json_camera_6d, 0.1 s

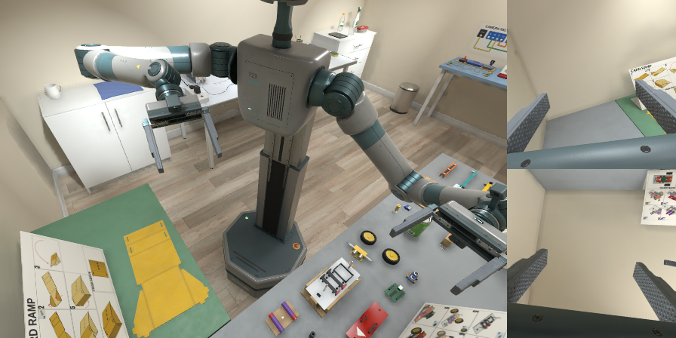R -150 -24 598, 36 87 -33, 92 -27 29, 128. L 347 178 510, -90 32 -30, -43 -57 70, 128. Base. Camera 1774, 4 -74 -68
{"right": {"position": [-0.150, -0.024, 0.598], "rotation": [-0.170, 0.405, 0.898, 0.918, -0.267, 0.294], "gripper": 0.128}, "left": {"position": [0.347, 0.178, 0.510], "rotation": [-0.059, -0.758, -0.650, -0.434, -0.567, 0.700], "gripper": 0.128}, "base": [0.000, 0.000, 0.000]}

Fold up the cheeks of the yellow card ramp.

{"right": {"position": [-0.157, -0.018, 0.605], "rotation": [-0.108, 0.364, 0.925, 0.930, -0.293, 0.223], "gripper": 0.128}, "left": {"position": [0.347, 0.178, 0.510], "rotation": [-0.059, -0.759, -0.649, -0.434, -0.566, 0.701], "gripper": 0.128}, "base": [0.000, 0.000, 0.000]}
